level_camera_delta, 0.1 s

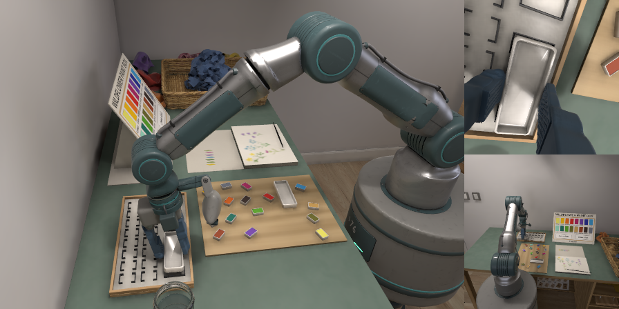R -92 629 566, 19 98 2, 97 -19 15, 41. Base. Camera 671, 2 55 84, 100 -4 0

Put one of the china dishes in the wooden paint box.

R500505501500500500494 B500500500
